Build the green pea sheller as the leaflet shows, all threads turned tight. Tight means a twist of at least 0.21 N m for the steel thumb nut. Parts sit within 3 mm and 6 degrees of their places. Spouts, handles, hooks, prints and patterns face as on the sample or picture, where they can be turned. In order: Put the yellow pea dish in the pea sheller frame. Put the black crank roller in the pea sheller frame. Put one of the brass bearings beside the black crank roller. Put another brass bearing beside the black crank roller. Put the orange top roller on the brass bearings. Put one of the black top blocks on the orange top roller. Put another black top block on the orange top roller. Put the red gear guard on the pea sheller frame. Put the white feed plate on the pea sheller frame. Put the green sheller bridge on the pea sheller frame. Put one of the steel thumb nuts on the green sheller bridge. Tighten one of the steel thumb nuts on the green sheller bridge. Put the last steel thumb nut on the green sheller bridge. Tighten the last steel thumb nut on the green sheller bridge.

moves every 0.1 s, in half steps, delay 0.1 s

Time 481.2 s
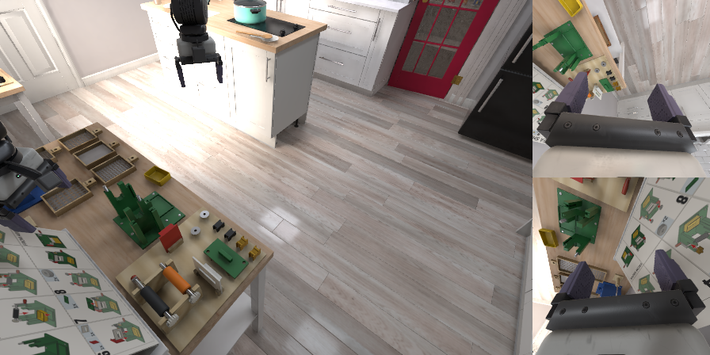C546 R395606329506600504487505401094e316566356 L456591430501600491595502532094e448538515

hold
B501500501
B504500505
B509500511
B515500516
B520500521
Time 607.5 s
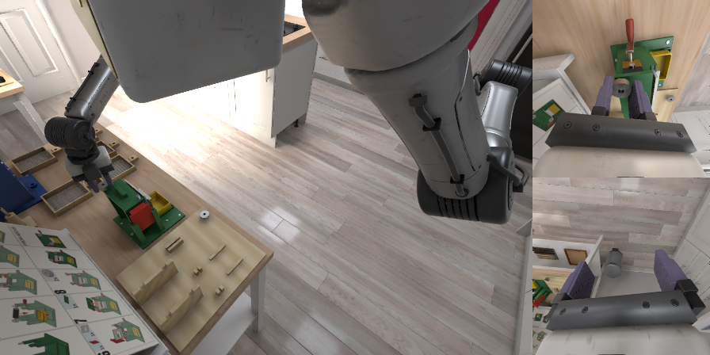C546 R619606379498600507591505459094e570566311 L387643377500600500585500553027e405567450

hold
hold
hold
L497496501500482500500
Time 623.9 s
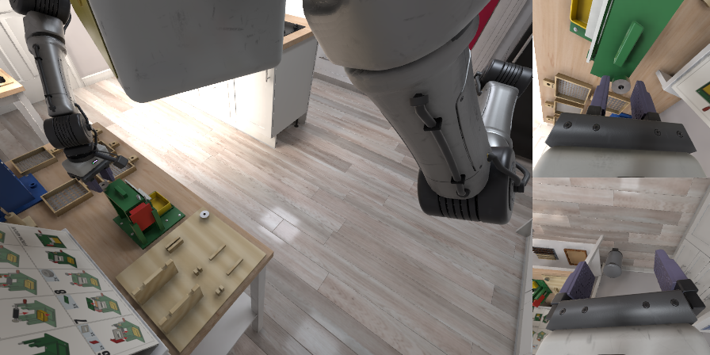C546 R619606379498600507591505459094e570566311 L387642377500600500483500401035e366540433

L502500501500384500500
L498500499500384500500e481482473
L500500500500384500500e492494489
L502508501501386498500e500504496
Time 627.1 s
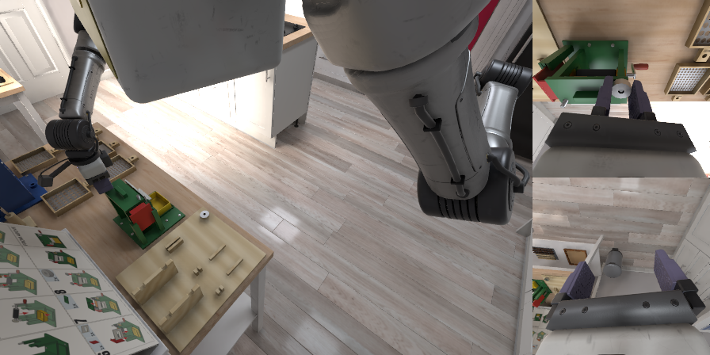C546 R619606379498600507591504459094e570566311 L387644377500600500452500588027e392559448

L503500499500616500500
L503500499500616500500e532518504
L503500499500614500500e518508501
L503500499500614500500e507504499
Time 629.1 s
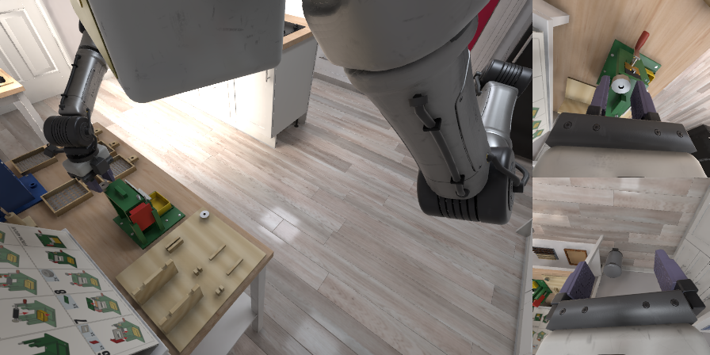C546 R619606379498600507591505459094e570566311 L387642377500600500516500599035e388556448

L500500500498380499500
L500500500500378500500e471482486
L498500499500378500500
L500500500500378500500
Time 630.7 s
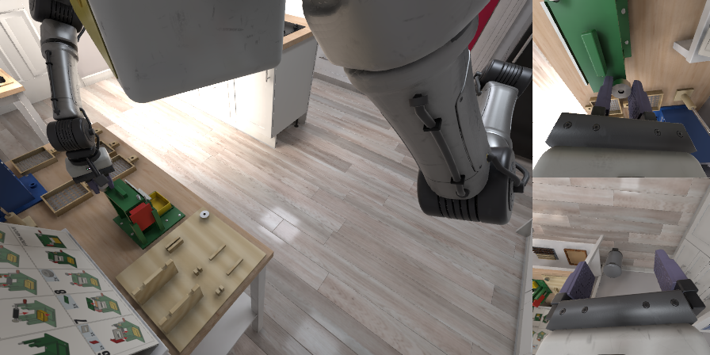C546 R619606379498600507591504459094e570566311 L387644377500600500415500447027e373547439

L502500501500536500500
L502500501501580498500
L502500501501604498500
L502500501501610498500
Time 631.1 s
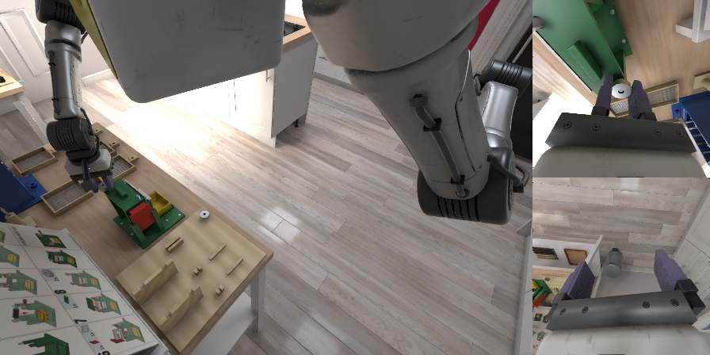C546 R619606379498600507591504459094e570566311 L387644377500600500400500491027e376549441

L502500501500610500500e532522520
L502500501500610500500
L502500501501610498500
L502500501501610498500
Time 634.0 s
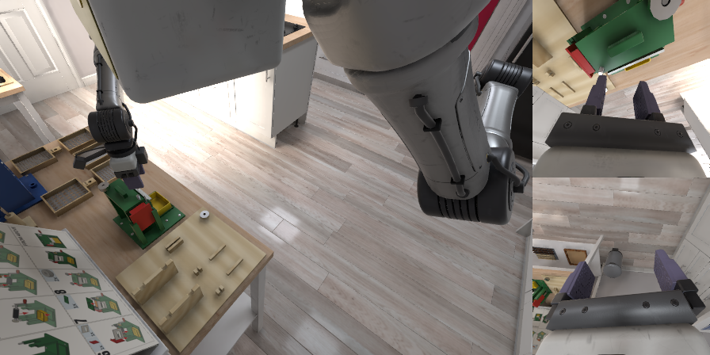C546 R619606379498600507591504459094e570566311 L418638377500600500460500592044e395561449

L607510500500414500500
L607512500500412500500
L605516501500410500500
L596530501500408500500
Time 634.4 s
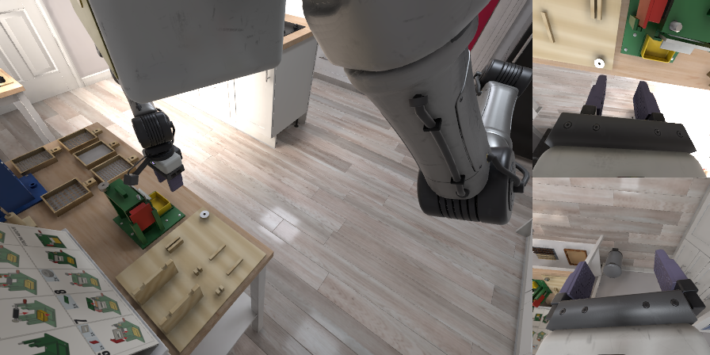C546 R619606379498600507591504459094e570566311 L441641377500600500413500549044e399568442

L580550501501404498500
L557570500501404498500
L528588499500408500500
L511594501500420500500
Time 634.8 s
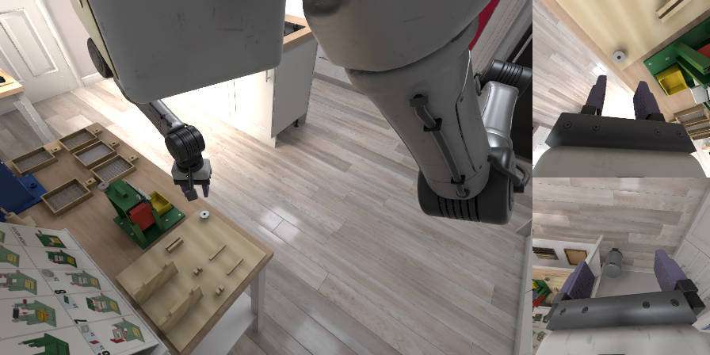C546 R619606379498600507591504459094e570566311 L454655377500600500402500481044e400575428

L502584501500442500500
L500568500501464498500
L500548500501484498500
L500528500
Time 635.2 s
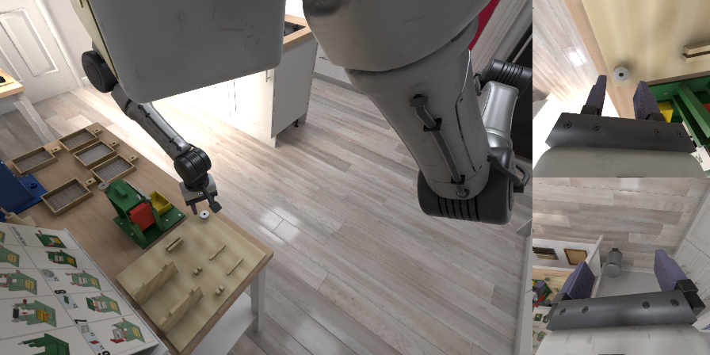C546 R619606379498600507591504459094e570566311 L454670377500600500412500453044e401578419

hold
hold
hold
hold
hold
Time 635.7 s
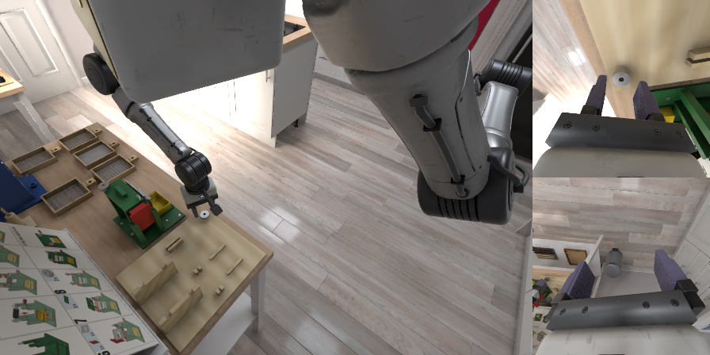C546 R619606379498600507591504459094e570566311 L454672377500600500412500453044e402578419

L500508500
L500516500
L500522500
L498526499
L498524499
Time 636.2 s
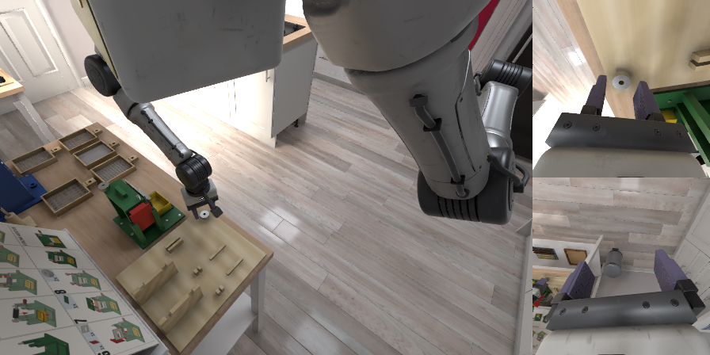C546 R619606379498600507591504459094e570566311 L454675377500600500412500453044e403580418

L500518500
L500510500
hold
L500500500
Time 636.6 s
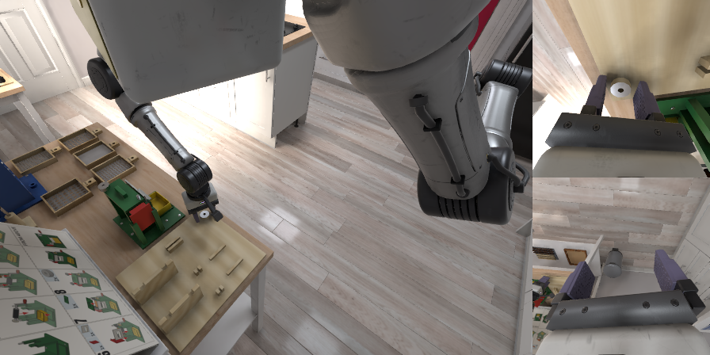C546 R619606379498600507591504459094e570566311 L454679377500600500412500453044e405580417

L500500500500498500460
L500500500500498500460
L500500500500500500460
L500500500500500500460
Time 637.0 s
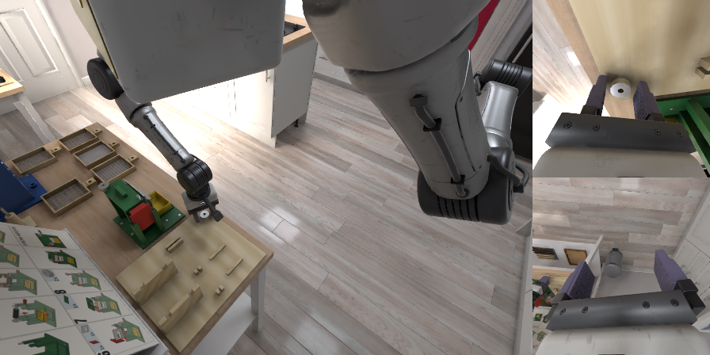C546 R619606379498600507591504459094e570566311 L454679377500600500412500452035e405580416

hold
L500500500
hold
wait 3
L500488500
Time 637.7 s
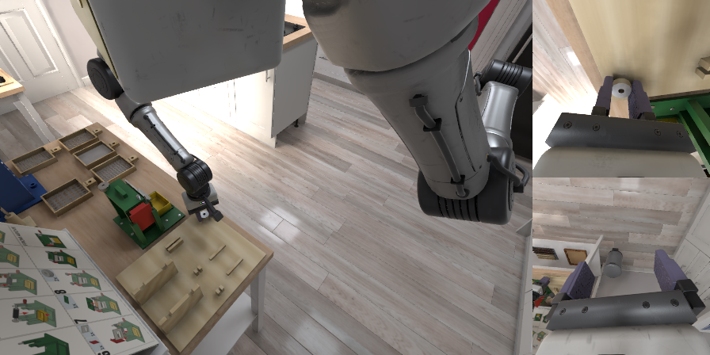C546 R619606379498600507591504459094e570566311 L454679377500600500412500452027e405580416

L500474500500496500500
L499456502500476500500
L500440500500454500500
L498422499500430500500
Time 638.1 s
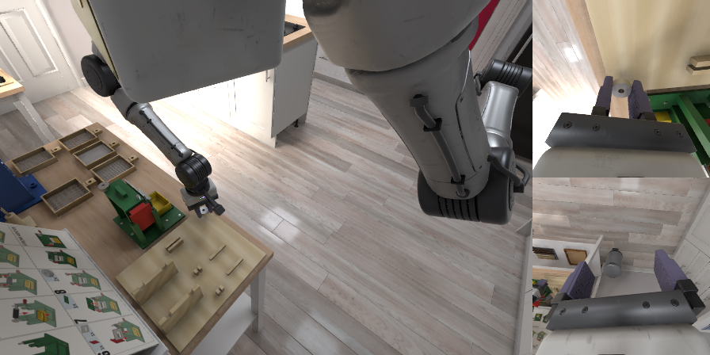C546 R619606379498600507591505459094e570566311 L454670377500600500422500438027e399578416

L500406500500414500500
L500396500500406500500
L498394499500402500500
L489402496500400500500
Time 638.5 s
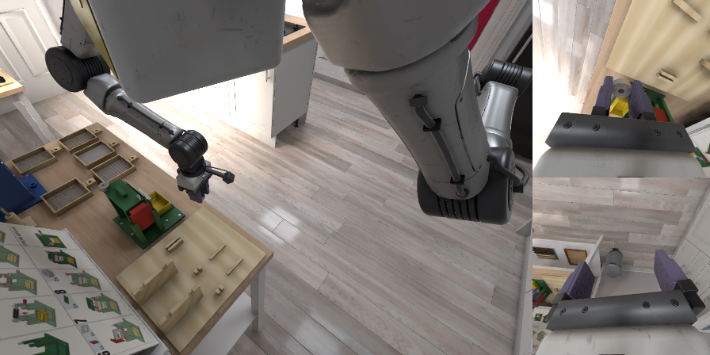C546 R619606379498600507591505459094e570566311 L454649377500600499477499403027e385570406

L475414495500398500500e437444419
L450438491502398501500e433430415
L426462484502398501500
L407482478500400500500e436402414
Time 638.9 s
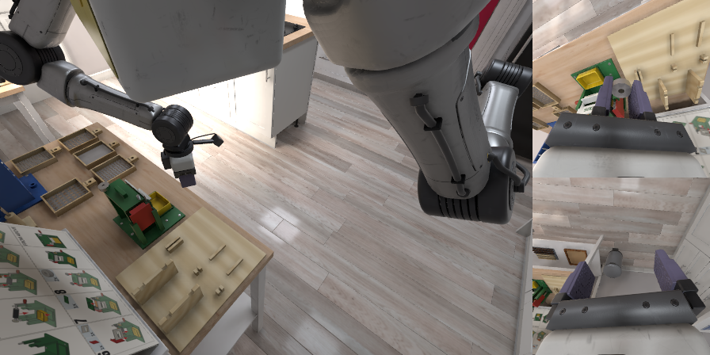C546 R619606379498600507591505459094e570566311 L444635375500600500549500413027e371555389

L396492477500402500500e442406461
L395498476502412501500e449420506
L400500479500424500500e458436534
L419502480500432500500e470460550
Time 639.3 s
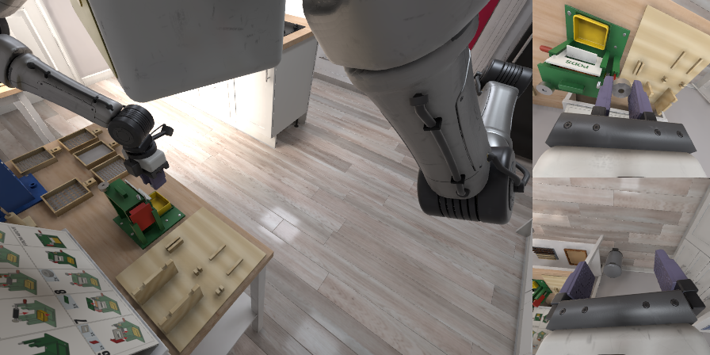C546 R619606379498600507591505459094e570566311 L423634370500600500592500460027e360538386

L439504487500436500500e483480555
L465506492500450500500e492492535
L484506496499466502500e498498512
L497504498500482500500e501502503
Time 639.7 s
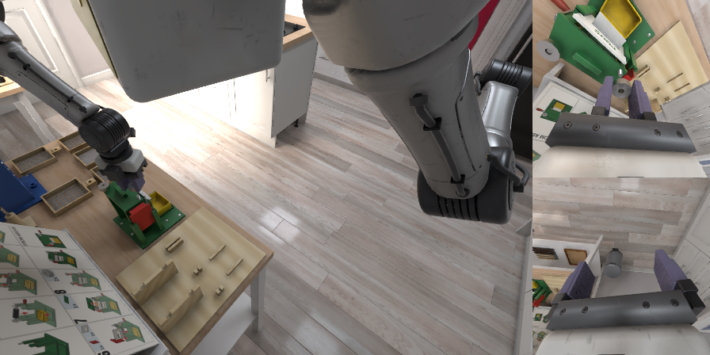C546 R619606379498600507591505459094e570566311 L414635369500600500600500496027e357535394

hold
hold
hold
hold
L501506498500482500500e502502492
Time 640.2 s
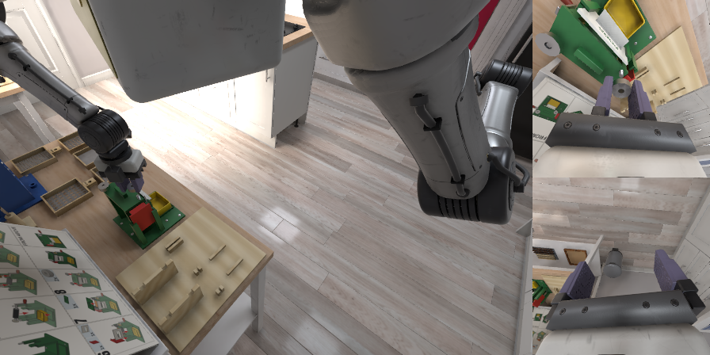C546 R619606379498600507591504459094e570566311 L414635368500600500600500498027e357535394

L501512498498462499500e503502483
L501518498498446499500e504504477
L499518502499438502500e505506478
L500516500499434502500e505504478
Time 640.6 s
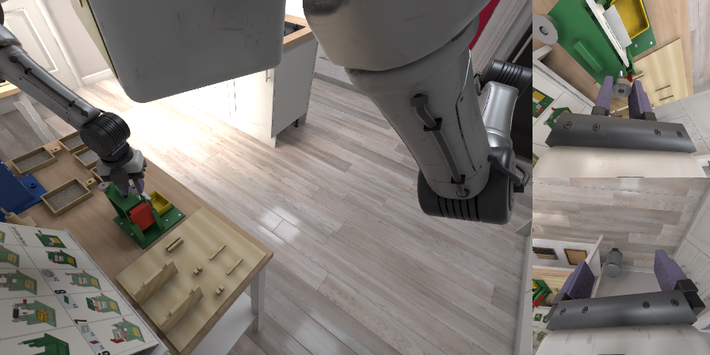C546 R619606379498600507591505459094e570566311 L414638368500600500596500528027e358536390

L500514500500436500500e505504482
L500512500500438500500e504504484
L500510500500444500500e503502486
L500508500500454500500e502500488
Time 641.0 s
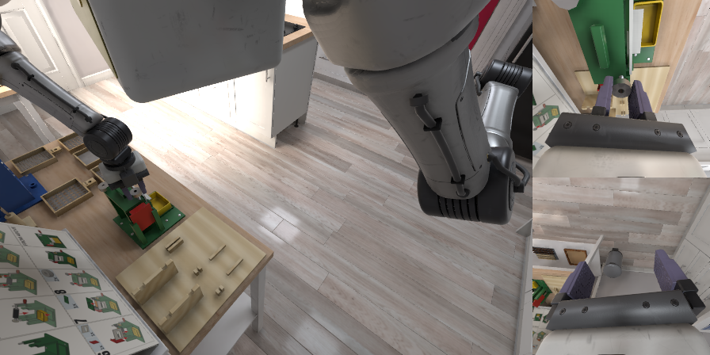C546 R619606379498600507591504459094e570566311 L414641368500600499573500568027e359537386

L500508500500466500500e503502490
L500508500500480500500e503504495
L500506500
L500506500
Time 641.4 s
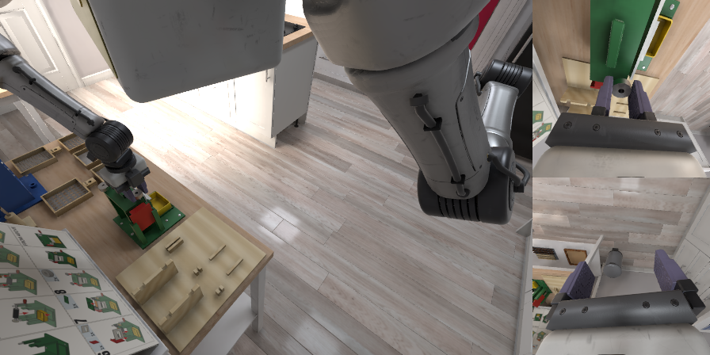C546 R619606379498600507591504459094e570566311 L414643368500600499557500582027e360537385

hold
L500504500
hold
hold
L500504500500550500500
